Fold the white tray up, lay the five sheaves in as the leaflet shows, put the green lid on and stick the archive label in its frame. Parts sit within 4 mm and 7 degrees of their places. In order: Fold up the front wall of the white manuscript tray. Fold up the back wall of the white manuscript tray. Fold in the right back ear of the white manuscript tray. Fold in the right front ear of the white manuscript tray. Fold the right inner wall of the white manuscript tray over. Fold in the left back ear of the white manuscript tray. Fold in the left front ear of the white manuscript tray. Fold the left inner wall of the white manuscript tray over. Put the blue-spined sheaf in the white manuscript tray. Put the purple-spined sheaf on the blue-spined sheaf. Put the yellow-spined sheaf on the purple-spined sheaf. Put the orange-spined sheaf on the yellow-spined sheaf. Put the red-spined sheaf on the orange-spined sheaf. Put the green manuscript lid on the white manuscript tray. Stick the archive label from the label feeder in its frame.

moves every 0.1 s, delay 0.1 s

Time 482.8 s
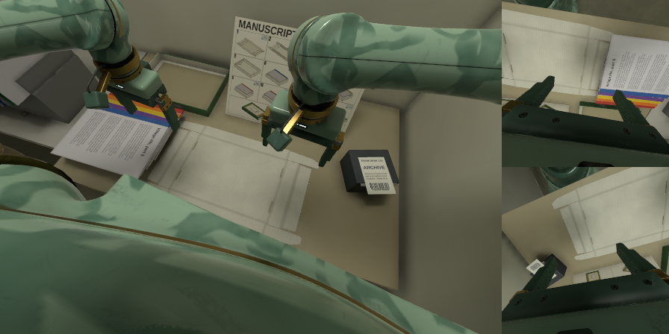C563 R523596304500600499409500542110e590532278 L445598331500600501409500541110e379541299

hold
L505500498496500501500
L512499496491501503500
R500500500 L525501497487502504500
L538504500486503505500
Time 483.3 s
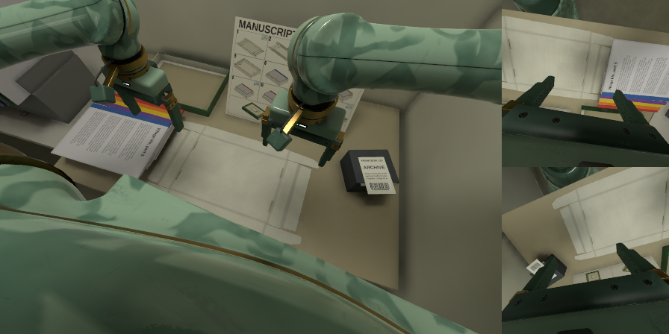C563 R523596304500600499409500542110e590532278 L448598330497600492409501542110e382546303

L547507502486503505500
L549508502488503504500e553514539
L546509494489504503500e546503531
R500499499 L539509484491506502500e538501522
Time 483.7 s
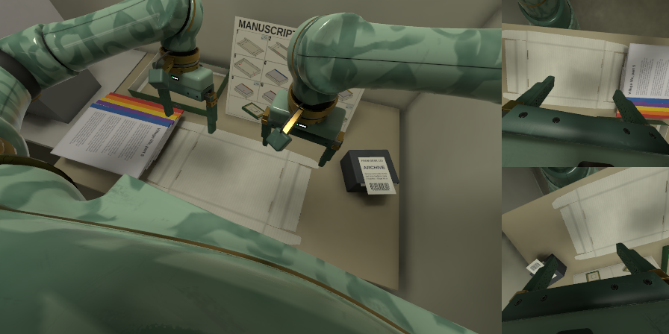C563 R523596304500600499409500542110e589532278 L467601330490596473411503546110e403558319

L520508472495507501500e518504508
L495505461500507499500e490505493
L483507461504508497500
L484512470507508497500
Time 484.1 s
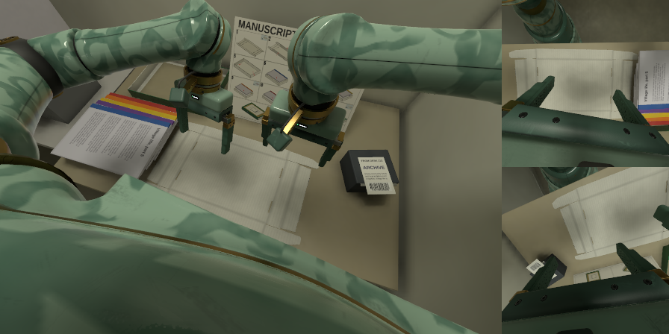C563 R523596304500600499409500542110e589532278 L472604317485594470416505555110e410559323

L491512482506505498500
L497506492503502499500
hold
hold
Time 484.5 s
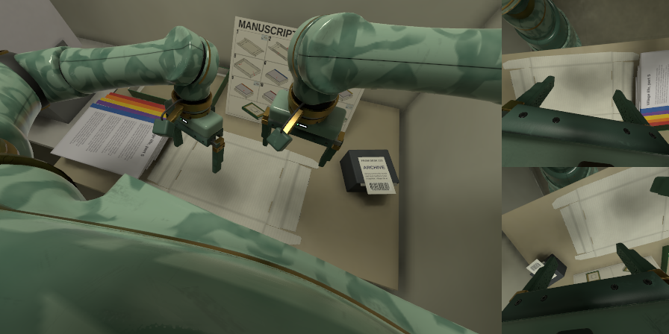C563 R523596304500600499409500542110e590532278 L469608311486596477420503560110e405562319

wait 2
R500499500 L500499500
R500493499e497477499 L500493500e498479504
R499485499e493454497 L500485499e498459507
R499477499e491446495 L500477499e499451506
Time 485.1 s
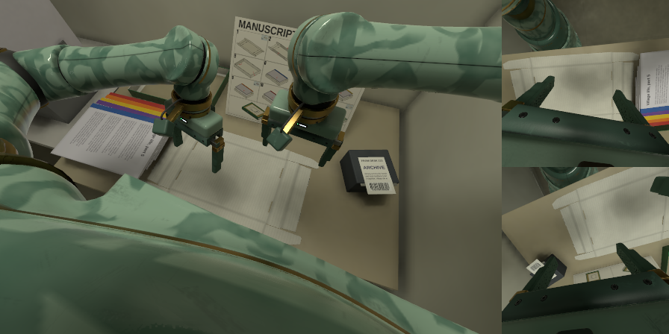C563 R523596304500600499409500542110e589530278 L469608311486596477420503560110e405560320

R500474499e491450495 L499475499e499453504
R500475499e492455495 L500476500e500458502
R500480500e492461496 L501479500e501463501
R500488500e493472497 L500487499e501473501
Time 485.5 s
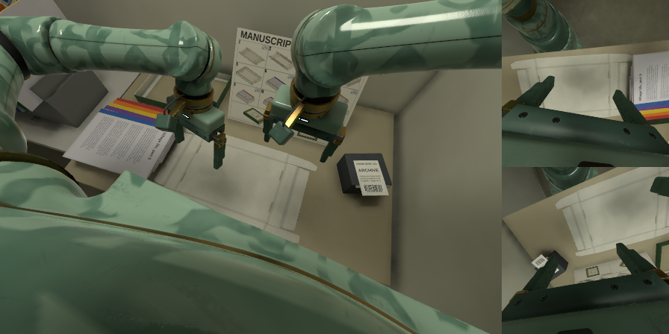C563 R524595307500600500409500542110e586517278 L470607314486596477420502560110e406549324

Re495486499 Le500487501
hold
hold
hold
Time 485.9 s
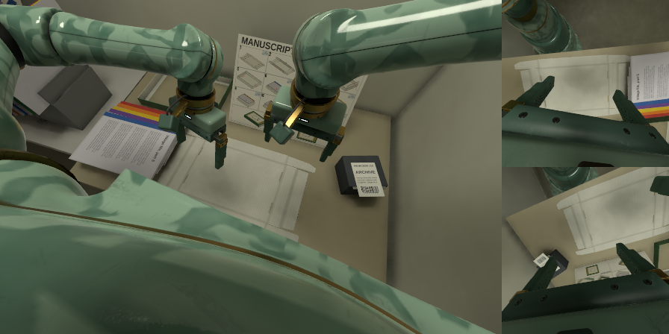C563 R524597307500600499409501542110e585514278 L471608314486596477420503560110e407546325

R500499499
B500501500
L500500500 B499505499
B497511497
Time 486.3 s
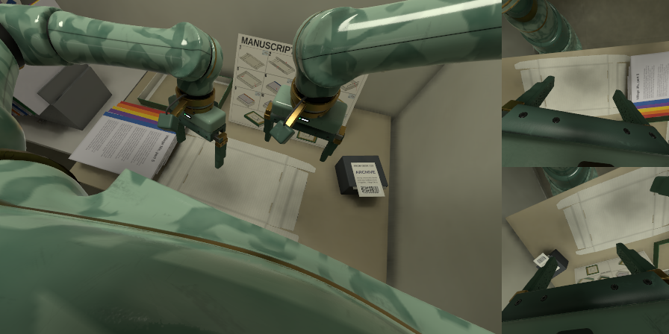C563 R524596307500600499409500542110e585514278 L471608314486596477420503560110e406546326

B495517496
B494522494
B493527493
B492532492
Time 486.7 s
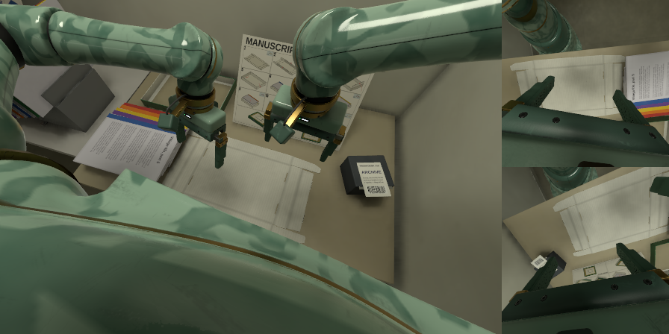C563 R524596307500600499409500542110e585514278 L471608314486596477420503560110e407546325

B491537491
B490541490
B489542489
B489544489
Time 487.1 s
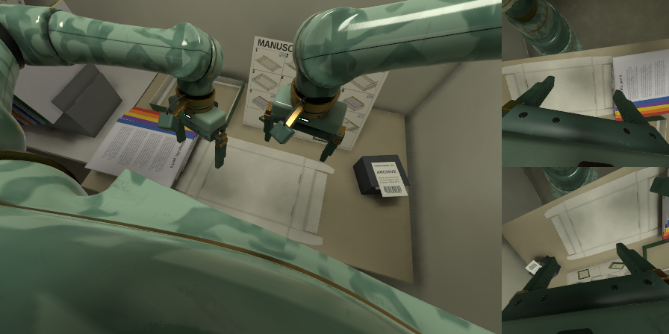C563 R524596307500600499409500542110e585514278 L471608314486596477420503560110e406546325

B489545489
B489545489
B489544489
B489543489
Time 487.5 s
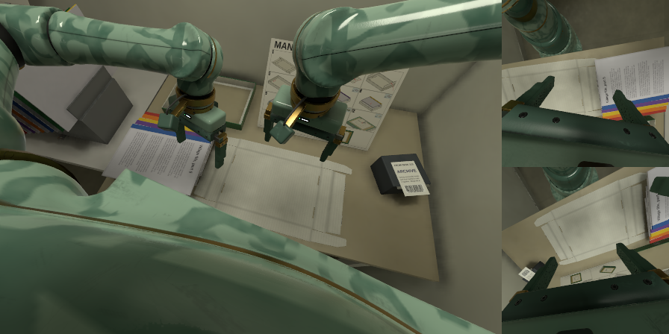C563 R524596307500600499409500542110e585514278 L471608314486596477420503560110e407546325

B490539490
B491536491
B492531492
B493526494
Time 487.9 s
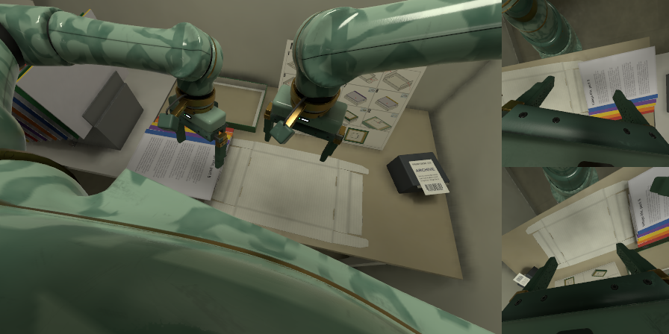C563 R524596307500600499409500542110e585514278 L471608314486596477420503560110e407546325

B495521495
B496516496
B498509498
hold
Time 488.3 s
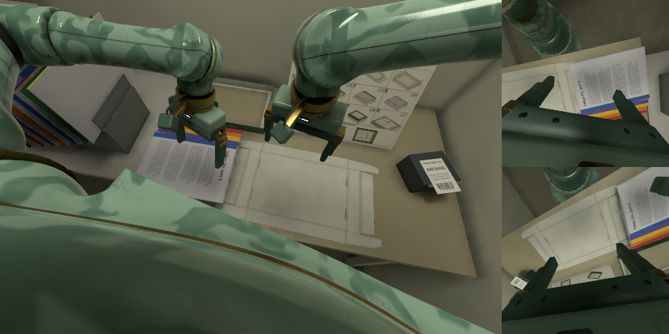C563 R524596307500600499409501542110e585514278 L471608314486596477420503560110e407546325

hold
hold
hold
hold
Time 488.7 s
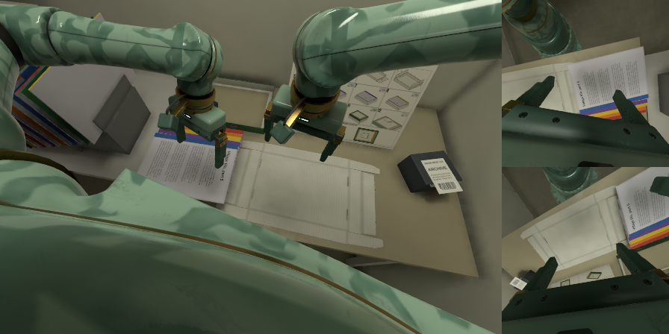C563 R524596307500600499409500542110e584514278 L471608314486596477420503560110e406546325

R505492497500492500500 L505488498502507499500
R513486494500482500500 L514477496504514498500
R522486489500476500500 L525472492505519497500
R529492485500473500500 L533474490505521497500
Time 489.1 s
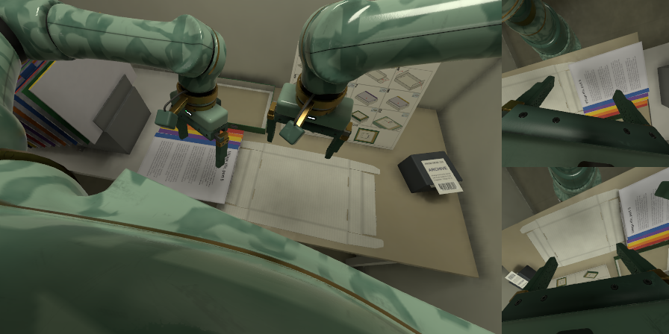C563 R527593306500600499405500531110e588513276 L473604314486597481426502568110e410544327

R535501483500472500500 L539481488506522497500
R539509481500472499460 L544487486506522496460
R541516480500474499460 L547494484505521496460
R542521479500475499460 L549499484505520496460e558506508
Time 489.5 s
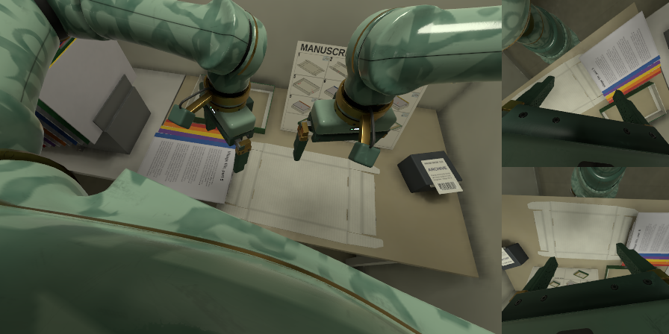C563 R540593299500600500400500491110e602517268 L489595309486599494451498587110e428540335

R543526478499476500462 L549505484505520496466e558512502
R543529479499476499500 L549510484505520496500e555516497
R541532480500477499500 L547515485505520496500e550520493
R540534480500478499500 L545520485505521495500e544526489
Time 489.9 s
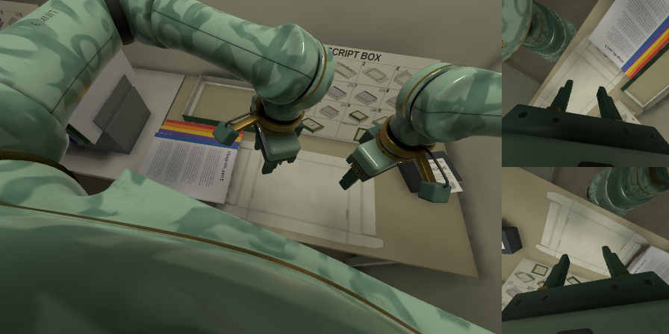C563 R558604290500600499410500456046e618528255 L510597302491599505479493598046e453544336

R539536480500478500500 L542526487506521495500e537533485
R538537481500479499500 L537531488506521495500e528538482
R536539482500479499500 L527532491505519496500e515539483
R535540484500478499500 L517529495504516496500
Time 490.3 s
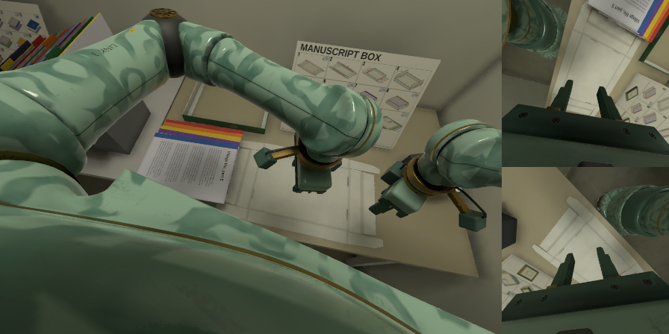C563 R575619282500600500429500429042e627540239 L528607296499599515509485598046e469556330

R533542484500477500500 L508519498503509497500
R531542485501477500500
R529545486501477499500 L500501500
R525545488501477499500
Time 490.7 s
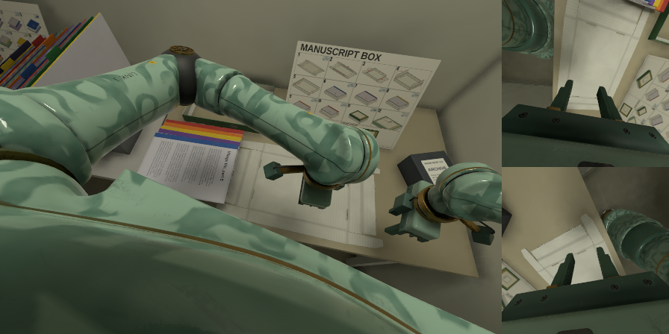C563 R589637275500600499456499410042e630548226 L533615295505598519524481595046e471565326

R518540492500478500500
R512533495500481500500
R505519497501489500500
R502507499
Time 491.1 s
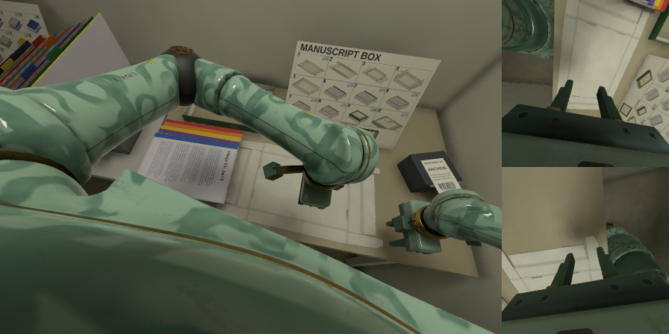C563 R597654271500600499486499401042e629555223 L533615295505598519523481595046e471565326

hold
hold
R499499500
hold
hold
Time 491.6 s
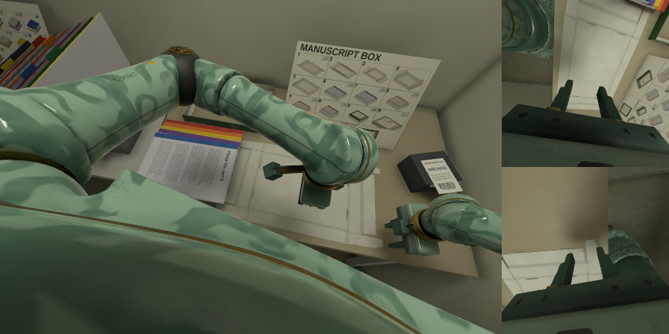C563 R598656270500600500489500401042e629556223 L533615295505598519523481595046e471565326

R501513494
R501527488500501499500
R500529490
R500522496
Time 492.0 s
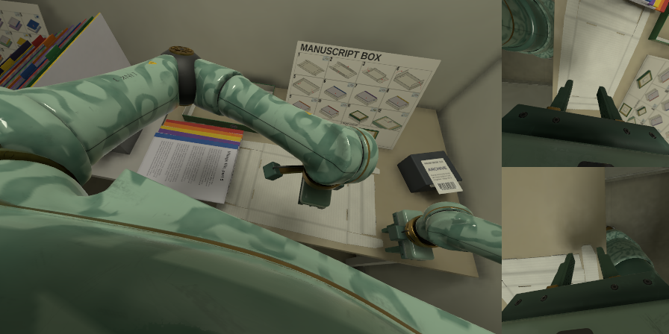C563 R598664267500600500489500401042e628559223 L533615295505598519523481595046e471565326

R500514499500500500500
R500510500
hold
R500501500
